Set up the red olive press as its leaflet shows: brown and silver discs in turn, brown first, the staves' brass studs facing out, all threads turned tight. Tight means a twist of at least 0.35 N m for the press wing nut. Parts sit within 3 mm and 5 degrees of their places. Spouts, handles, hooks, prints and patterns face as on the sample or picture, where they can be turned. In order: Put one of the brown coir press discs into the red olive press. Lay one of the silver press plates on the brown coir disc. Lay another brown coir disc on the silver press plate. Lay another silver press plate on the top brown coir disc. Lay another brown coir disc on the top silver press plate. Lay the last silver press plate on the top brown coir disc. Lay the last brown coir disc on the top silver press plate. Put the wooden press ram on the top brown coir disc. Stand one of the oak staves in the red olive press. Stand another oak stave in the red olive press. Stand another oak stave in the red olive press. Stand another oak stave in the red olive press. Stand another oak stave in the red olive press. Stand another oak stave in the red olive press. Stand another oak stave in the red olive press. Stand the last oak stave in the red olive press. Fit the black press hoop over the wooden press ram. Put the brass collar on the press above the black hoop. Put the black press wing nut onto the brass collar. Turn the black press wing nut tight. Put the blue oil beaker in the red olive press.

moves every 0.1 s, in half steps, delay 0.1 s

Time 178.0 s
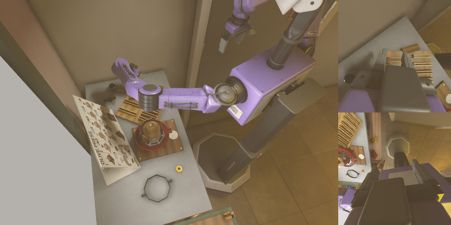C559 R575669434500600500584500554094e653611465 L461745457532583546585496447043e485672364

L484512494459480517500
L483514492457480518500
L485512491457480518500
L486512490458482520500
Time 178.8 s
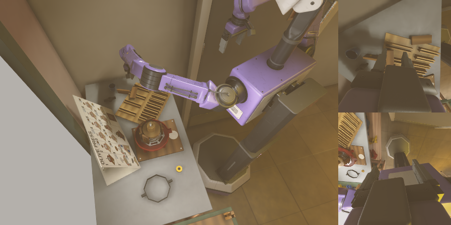C559 R575669434500600500584500554094e653611465 L456750454507600505595494471043e487662381

L486514490458480520500
L487514487459482517500
L487518487459482517500e530530578
L488522484460482516500e529542569
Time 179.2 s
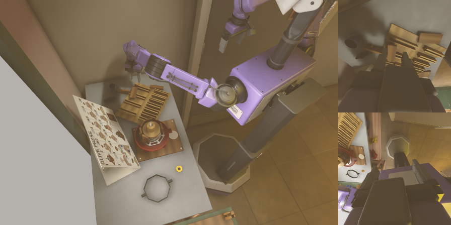C559 R575669434500600500584500554094e653611465 L454752452498598481598499483043e492662395

L489530483471486514500
L494534483482492509500
L496528486
L499516491497500502500
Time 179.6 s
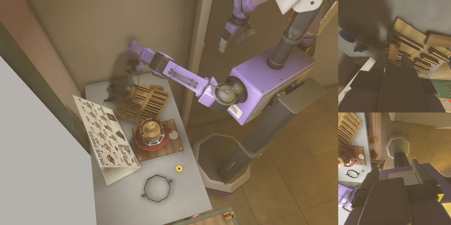C559 R575669435500600500584500554094e653611465 L452757449493593464599503490043e496668405

hold
L500500500
hold
hold
L500514496497504495500
